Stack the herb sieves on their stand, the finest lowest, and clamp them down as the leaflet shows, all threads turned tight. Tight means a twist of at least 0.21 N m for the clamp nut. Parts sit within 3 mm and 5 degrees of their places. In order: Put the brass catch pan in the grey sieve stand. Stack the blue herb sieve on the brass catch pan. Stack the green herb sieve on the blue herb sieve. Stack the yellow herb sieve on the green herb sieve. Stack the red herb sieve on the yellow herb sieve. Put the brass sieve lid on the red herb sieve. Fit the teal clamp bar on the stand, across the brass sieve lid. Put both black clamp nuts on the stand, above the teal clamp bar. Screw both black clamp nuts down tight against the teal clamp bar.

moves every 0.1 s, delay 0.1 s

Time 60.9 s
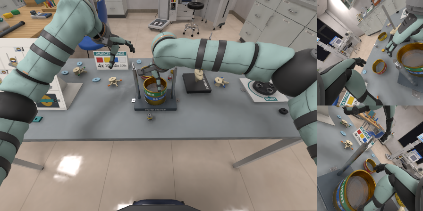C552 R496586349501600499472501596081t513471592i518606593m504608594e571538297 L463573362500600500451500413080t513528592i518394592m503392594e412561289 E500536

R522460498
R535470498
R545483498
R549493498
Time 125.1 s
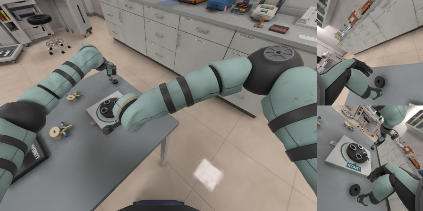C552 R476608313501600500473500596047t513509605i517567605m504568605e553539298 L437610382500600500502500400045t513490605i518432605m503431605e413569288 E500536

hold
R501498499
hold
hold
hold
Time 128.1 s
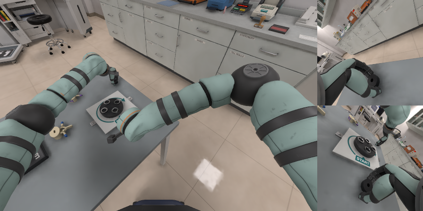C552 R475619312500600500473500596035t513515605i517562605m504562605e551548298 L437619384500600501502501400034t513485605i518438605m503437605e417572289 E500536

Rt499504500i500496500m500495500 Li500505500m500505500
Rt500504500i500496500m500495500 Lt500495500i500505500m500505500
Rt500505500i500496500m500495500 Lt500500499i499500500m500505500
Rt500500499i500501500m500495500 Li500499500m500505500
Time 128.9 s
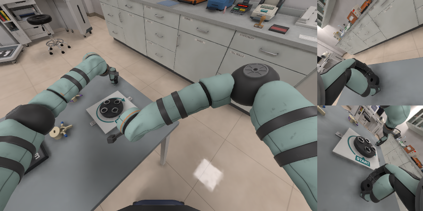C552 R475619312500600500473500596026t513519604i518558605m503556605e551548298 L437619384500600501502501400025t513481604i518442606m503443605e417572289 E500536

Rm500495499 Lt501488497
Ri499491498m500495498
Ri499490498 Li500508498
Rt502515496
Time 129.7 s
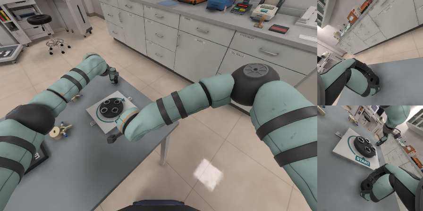C552 R475619312500600500473500596025t513520604i517558605m503556605e551548298 L437619384500600501502501400025t513480604i518442605m503444605e417572289 E500536

R501496499 L501495498
R501492499 L501490498
R502485499 L502481497e499490502
R504476498 L504471496e496486503
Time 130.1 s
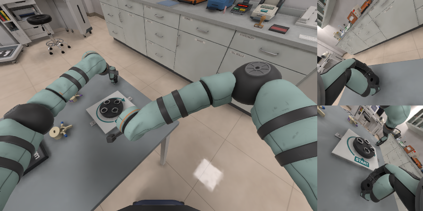C552 R475616312500600500473500596025t512520604i518558605m503556605e551545298 L437615384500600501502501400025t513480604i518442605m503444605e416570289 E500536

R510467498 L508461492
R519462498e522472498 L513453487
R526460498e529470496 L517448485t500487497i499509498m501504499
R531462497e533474494 L520448483t500485497i499510497
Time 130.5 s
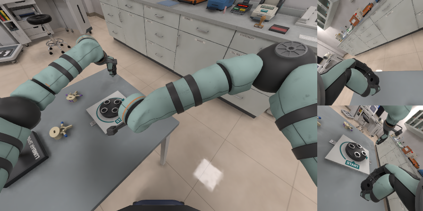C552 R482601312500600500473500596025t512520604i518558605m503556605e560534297 L442597380500600501502501400025t513480604i518442605m503443605e411563289 E500536

R532464497e534476492 L521449482499500500500t500484496i499511497m501505499
R532463498 L521449482t501483496
R532464498 L521450482t502483496m500506498
R533463498 L521449482
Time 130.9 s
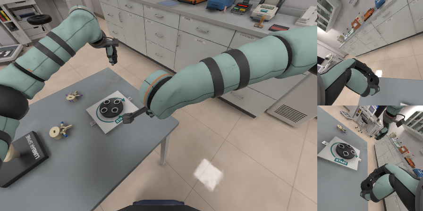C552 R496585311500600500472500596025t512520604i518558605m503556605e575522292 L451575372500600501502501400025t512480604i518443605m504443605e411554290 E500536

R533463497 L521449482
R532463497500500500500 L520449482
R530466498 L519453483
R527469498 L517459485
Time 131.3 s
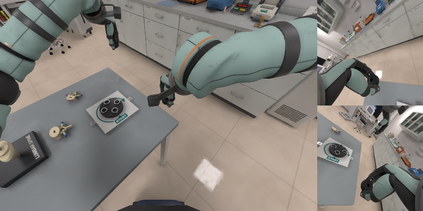C552 R510570310499600501472499596025t512520604i518558605m503556605e591515283 L459554365500600500502500400024t512480604i518443605m503443605e415542292 E500536

R521475499 L513467488
R514483499 L509477491
R507490499 L505487495
L501494498
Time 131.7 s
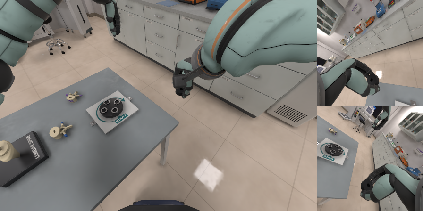C552 R516563310499600500472499596025t512520604i518558605m503556605e597513279 L463544362500600500502500400024t512480604i518443605m503443605e418536292 E500536

R500498499
hold
hold
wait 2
L499499498
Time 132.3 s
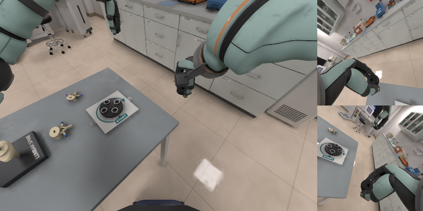C552 R517562310500600500472500596025t512520604i518558605m503556605e598512278 L464543362500600500502500400024t512480604i518443605m503443605e418535292 E500536

R499499499
hold
hold
hold
B500500502
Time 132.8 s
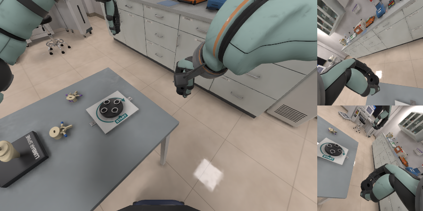C552 R516562310500600500473500596025t512520604i518558605m503556605e598512278 L463543362500600500502500400024t512480604i518443605m503443605e418535292 E500536

B499502508
B497504518
B496505527
L497498497500500499500 B494506536
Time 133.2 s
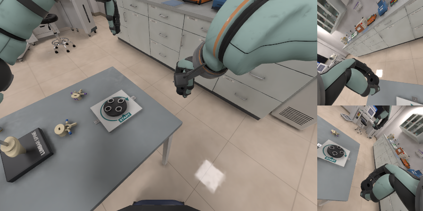C552 R516562310499600500472500596025t512520604i518558605m503556605e597512278 L463543362500600500502500400024t512480604i518443605m503443605e417535291 E500536

B493508544
Lt503483496i499512497 B492510551
B491511558
B490512565
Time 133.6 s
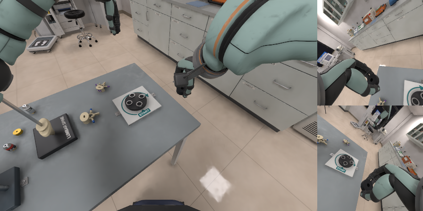C552 R516562310499600500472500596025t512520604i518558605m503556605e600512276 L463543362500600500502500400024t513480605i518442605m503443605e420535294 E500536

B489513569
L499498498 B488514573
B487514577
B487515579
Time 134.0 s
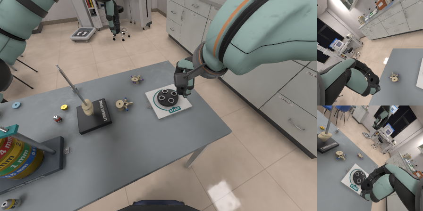C552 R516562310500600500473500596025t512520604i518558605m503556605e601512275 L463543362500600500502500400024t514480605i517442605m503444605e422535294 E500536

B487515579
B487514579
B487514578
Lt500484495 B488514575
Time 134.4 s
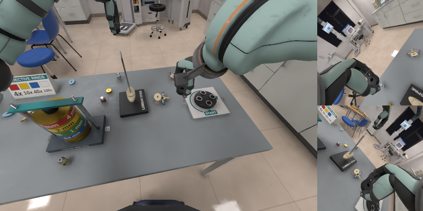C552 R516562310500600500473500596025t512520604i518558605m503556605e598512278 L463543362500600500502500400024t514480605i517442605m503444605e418535291 E500536

B489513571
B489512567
B490512561
B492510555
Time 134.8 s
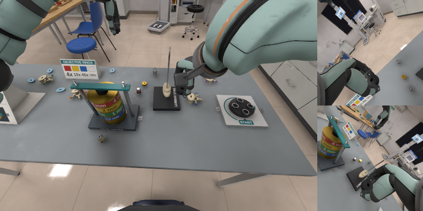C552 R517562310500600500473500596025t512520604i518558605m503556605e598512278 L463543362500600500502500400024t512480604i517443605m503444605e418535292 E500536

B493509548
B494508539
B495506530
B496504522
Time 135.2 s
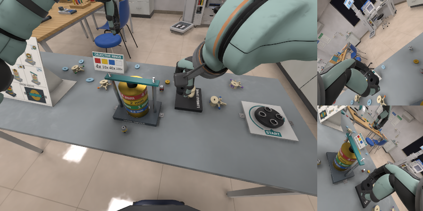C552 R517562310500600500473500596025t512520604i518558605m503556605e598512278 L463543362501600500502500400024t512480604i517443605m503444605e418535292 E500536

B498502513
hold
hold
hold
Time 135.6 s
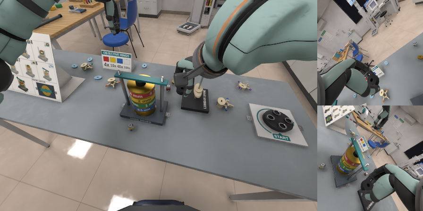C552 R516562310500600500473500596025t512520604i518558605m503556605e597512278 L463543362500600500502500400024t512480604i517443605m503444605e418535292 E500536

hold
hold
hold
hold
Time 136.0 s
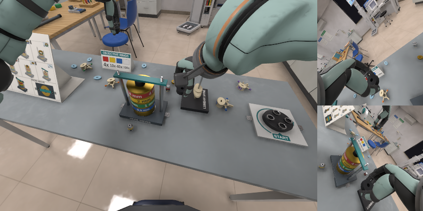C552 R516562310500600500472500596025t512520604i518558605m503556605e598512278 L463543362500600500502500400024t512480604i517443605m503444605e418535292 E500536

hold
R495498507500497500500t502518495i499487497m501494499 L500503492500502500500t502480495i500514496
R488497516500494500500t503525492i499483495m501492498 L500509485500504500500t502474492i500518494m500508497
R481496526500490500500t503525491i499483494m501492497 L500515478500506500500i499518493
R476495532500488500500t503527491i500481494m500490497 L500518472500508500500t503473491i498519493m501510497
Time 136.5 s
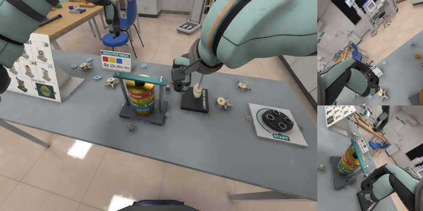C552 R513562315500600500466500594025t512520604i517558605m504556605e594515282 L463546358500600500498500400023t512480604i519443605m503444605e412539290 E500536

R476496533501488500500 L500521468500509500500
R479498529501489500500 L500522468499509500500
R487502518501491500500t504528490 L500521471499509500500
R494506508501494501500 L500519476499508500500
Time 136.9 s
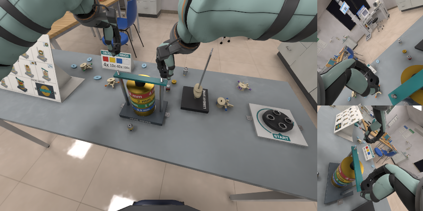C552 R504561328501600499452501588024t512520605i518557605m503555606e587519287 L464555346500600501486501401024t512480605i517443605m503444605e404544286 E500536

R498504502 L501514485499505500500
R500501499 L502510493499503500500
L501505497
L500500498500501500500
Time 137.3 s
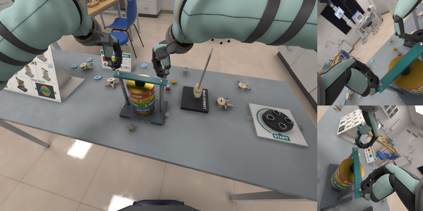C552 R502563330500600500447500585024t512520604i518557605m503555606e586522289 L464563340500600500477500403024t512480605i517443605m503444605e399549283 E500536

hold
L500498499
hold
hold
hold
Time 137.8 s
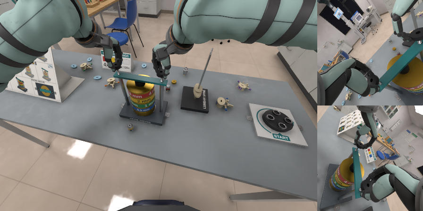C552 R502563330500600500447500585024t512520604i518557605m503555606e586522289 L464563340500600500477500403024t512480605i517443605m503444605e399549283 E500536

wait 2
R501499499 L501500499
R501500500 L501501499
R501501500 L501501499
R501501499 L501500499
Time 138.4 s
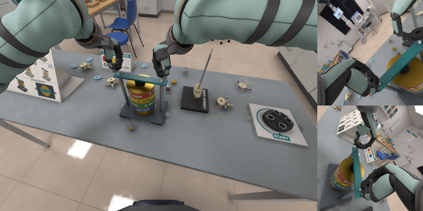C552 R502564331500600500447500585024t512520604i518557605m503555606e587523289 L464564340500600500477500403024t512480605i517443605m503444605e399549283 E500536

R501501499 L501500499
L500501499
R500501499 L500501499
R500501498 L500500498
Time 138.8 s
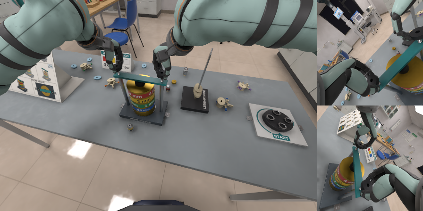C552 R502565331500600500447500585024t512520604i518557605m503555606e587523289 L464565340500600500477500403024t512480605i517443605m503444605e399550283 E500536

R501501498 L501500498
R501501499 L501501499
hold
hold
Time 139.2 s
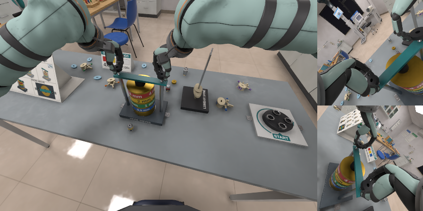C552 R503566331500600500447500585024t512520604i518557605m503555606e587524289 L464566340500600500477500403024t512480605i517443605m503444605e399551283 E500536

R500498498
hold
hold
R500500498 L500500498
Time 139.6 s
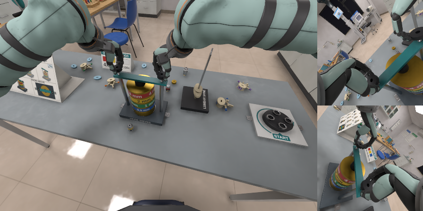C552 R503566331500600500447500585024t512520604i518557605m503555606e587524289 L464566340500600500477500403024t512480605i517443605m503444605e399551283 E500536

R500502498 L500501498
R500502499 L500502499
R500502499 L501503499
R501503499t504524492i498483494m501491496 L501502498
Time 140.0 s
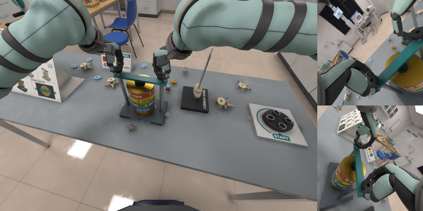C552 R502567331500600500447500585024t513520604i519557605m503555606e587524289 L464568340500600500477500403024t512480605i517443605m503444605e399552283 E500536

R501503498t503519495i498486496m501493497 L500502498
hold
R500499498t502521494i499486495 L501499498
Rt502524493i500484495m501492497
Rt503527491i500482494m501491496
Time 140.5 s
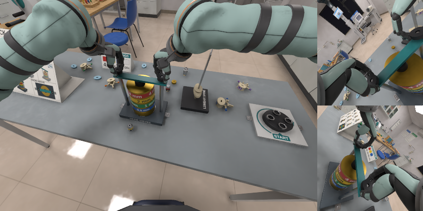C552 R503568331500600500448500585025t513519605i517557605m504555605e587525289 L464568340500600500477500403024t512480605i517443605m503444605e398552282 E500536

Rt503528490
Rm500491496
hold
hold
R500498499 L500498499t502473491m500509496
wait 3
R500499498t501517496i500489497m500495498 Lt501483496i500511497m501505498
Rt500503500i500498500m500499500 L500499498t500497500i500502500m500501500
Rt500499500i500501500m500501500 L501499498t500501500i500499500m500499500
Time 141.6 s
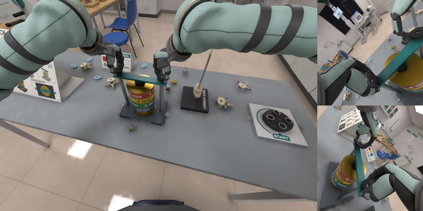C552 R503568331500600500447500585028t513518605i517559606m503557606e587525290 L464568340500600500477500403027t512482605i517442605m502443605e398552283 E500536

Rt500499500i500501500m500501500 Lt500501500i500499500m500499500
R500499498t500499500i500502500m500502500 Lt500502500i500498500m500498500
Rt500498500i500502500m500502500 Lt500502500i500498500m500498500
Rt500493499i500507499m500508499 Lt501506500i500493500m500492500
Rt500495500i500506500m500508500 Lt501505500m501493500
Rt500497500i500503500m500505500 Lt501503500i500497500
Rt500501500 Lm501499500
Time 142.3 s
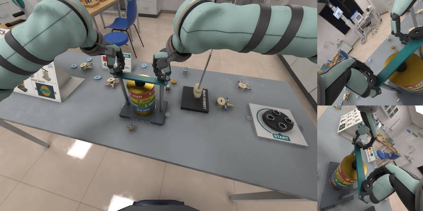C552 R503568331500600500447500585039t513513605i517565605m503564605e587525290 L464569340500600500477500403038t512487605i517435606m502436605e398552283 E500536

Rt500501500 Lt500499500i501500500
hold
R502498496 L499498495
R506498488500499500500 L496498487
R512498487500498499500 L499497482
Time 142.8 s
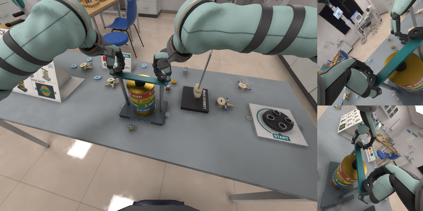C552 R504568328500600500447500585041t513513605i517567605m503566605e589525288 L463568337500600500477500403041t513487605i518433606m503434606e397552281 E500536

R520498498 L512497485
R518498511500499500500i500492500 L521498495i499507500
R502497523500498500500i500490500 L521498514i499507499m501511498
R481498521500498500500i500495500 L505498528i500502499m501510498
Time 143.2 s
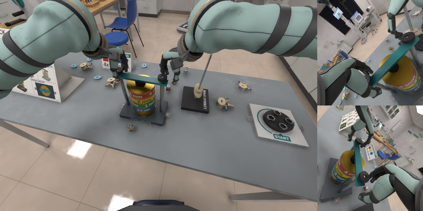C552 R508568334500600500445500583040t513513605i518565606m503565605e590527289 L469568338500600500477500403039t513487605i518435605m503434605e401551285 E500536

R463501500500498500500i500499500 L474500526m500502500
R465500477i500501500 L458500509m500499501
R488498464500499500500 L465499483
R514499474500499500500t505507500i500501500 L489499470t491491499i500499501m500499500e483501487
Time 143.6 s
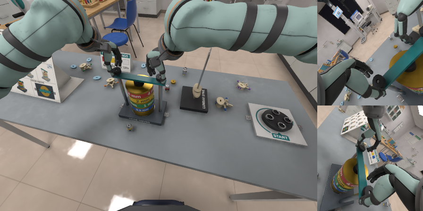C552 R498568327501600500443501582041t512511605i518564606m503565605e584525291 L458568341500600500477500403041t514489605i518436605m503436605e395552280 E500536

R536498501500498501500t501502500 L525499474t498497500e508499506
R537499524 L543498491t500499500e525498519
R515500532500499500500m499492499 L539498513i502511500e530502521
R487498521500499500500 L514498525i501509499e520507513
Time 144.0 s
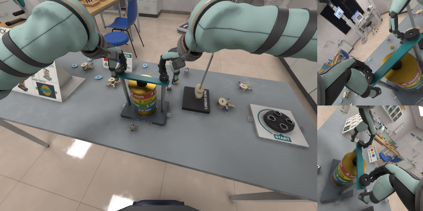C552 R508568334500600500440500580040t513513605i518566606m504566605e591528288 L469568338500600500477500403040t512486605i517433606m503433606e401551284 E500536

R464497495500498500500m500499500 L476498522i500502500e496509497
R464498474 L456499507
R488498465501499500500 L463499483
R515499476501499499500t505505500 L489500471t491492499
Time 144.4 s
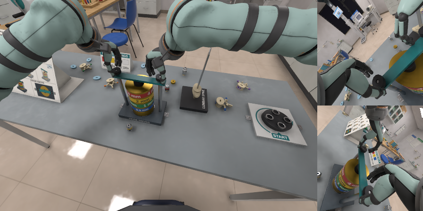C552 R498568327500600500439500579041t511512605i518565606m504565605e585526291 L458568341500600500477500403041t515489605i518435606m503435605e395553280 E500536

R537499503500498500500t502502500 L526499475t497497499
R536499525499498501500t500501500 L544498491t499499500
R514500533499499500500 L540498513t500501500
R486498520500499500500 L515497524i502509499
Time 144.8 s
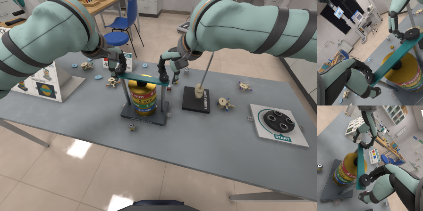C552 R508568334500600499436501577040t513514605i518566606m504565606e592529288 L469569338500600500477500403040t512486604i517433606m503433605e401550284 E500536

R464497493501499500500 L475498522i501502500e496511497
R465498472501498500500 L456499507e480510486
R490499465t506503500 L464499483i500499500e474503481
R517500477500499499500t505505500 L490500471t492492500e483498487
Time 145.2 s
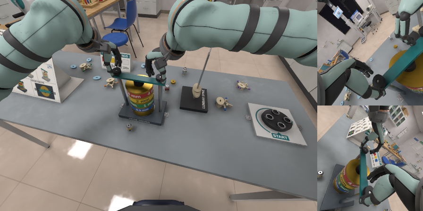C552 R498568327500600500434500576041t511512605i518565606m504565605e586527291 L458569341500600500477500403041t514489605i518435606m503435605e395553280 E500536

R537499505499499500500t501502500 L526499475t498497500e507496506
R535499527499498501500 L544498491t500499500e525497519
R512500534 L540498513499501500500i502510500e531502522
R485498519501499500500 L515497524i501508500e520507513
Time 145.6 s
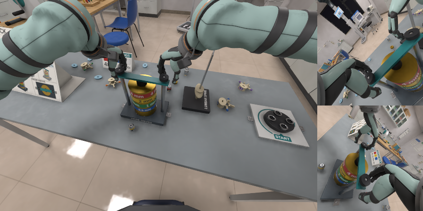C552 R509568333500600499433501574040t513514605i518567606m504566606e595529287 L469569336500600500478500403042t512486604i517432605m502431606e399551282 E500536

R465498491501498499500 L475498522i500502500
R467497471t500499500 L456499507
R491498464500499500500t505503500 L464499483i500499500
R518499478500498500500t505505500 L490499470t491491500
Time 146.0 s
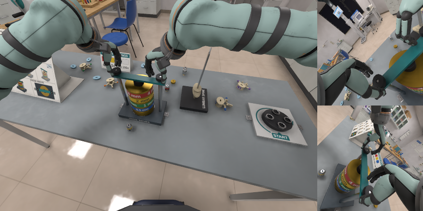C552 R497568328501600500431500572042t511511605i518565606m504565605e584528292 L458568342500600500478500403043t516491605i517436605m503435605e397553282 E500536

R537500507t502502500 L527499475t498497500
R533499528499499501500e514508495 L545498492
R510500534500499500500 L540498513i504510500
R484499519501499500500t499500500 L514497524i502508500
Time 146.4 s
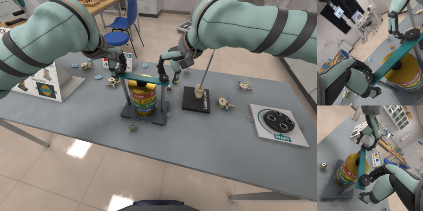C552 R507569335500600500429500570040t513514605i518566606m504565606e592530288 L469569338500600500478500403040t512486605i517433605m503433605e401551284 E500536

R465499490500499500500 L476498522i500502500e497512498
R463498474 L459499513
R477498480500499500500t506503500 L470499506i500499500
R490499495t507508500 L487500504t492489500
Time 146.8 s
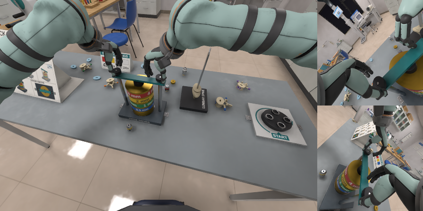C552 R495568330500600500428500569043t510510604i518565606m504565605e583529293 L459568345500600500478500403046t518494605i518436605m503435605e398553284 E500536

R500500501500500500500t502503500 Lt496495499
Rt500501500 Lt499499500
hold
hold
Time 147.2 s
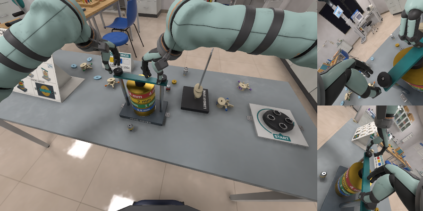C552 R495569329500600500428501569039t513514604i518565606m504565605e583528292 L459569345500600500477500403038t512486604i518435605m503435605e398553282 E500536

R500497497 L501497498
R501498498 L501497498
hold
hold
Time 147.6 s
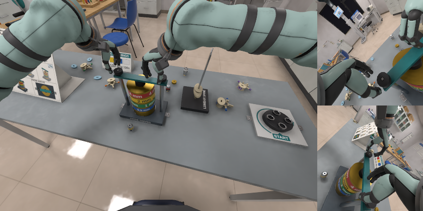C552 R495568329500600500428501569039t513514604i518565606m504565605e584528292 L459568345500600500477500403039t512486605i518435605m503435605e398553282 E500536

L501498499
hold
R506498493 L498499491
R518499482500499501500 L494500475
R529499486 L503499467
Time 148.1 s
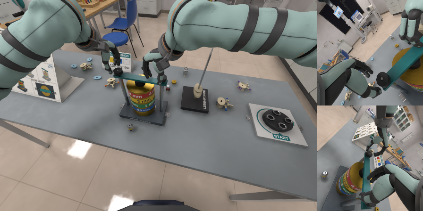C552 R498568327500600500428500569039t513514604i518565606m504565605e588528290 L458569342500600500477500403039t512486605i518435605m503435605e395552279 E500536

R536498510500498500500 L528498474
R527499530 L541498493
R504500534500499500500m499490498 L536498516i502513500
R481498516m500497499 L511498526i501508500m502507499
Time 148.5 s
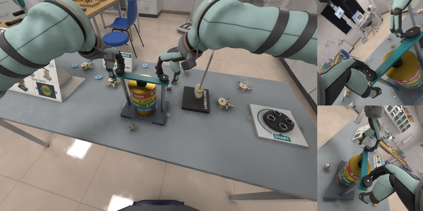C552 R508568333500600499426500567040t513514604i518567606m504566606e593531289 L469569337500600500478500403042t512486605i518432605m503431606e403550285 E500536

R465498486501499500500 L473498522i500502500e494512496
R472498466501498499500m500501500 L457499504
R498498463 L465499480t492496499i500499500
R522499483500498500500t504504500 L493499470t491492499
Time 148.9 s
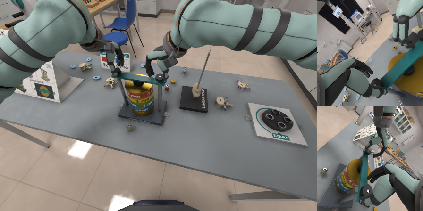C552 R498568327500600500424500565041t511512604i518565606m504565605e588529290 L458568342500600500478500403042t517490605i518436605m504435605e394552280 E500536

R536500514t501501500 L529499476t497497499
R528500533500498500500 L544499494t499500500
R504500534m499492499 L538498515i502512500
R479498513500499500500m499497500e471500514 L510497525i501507500
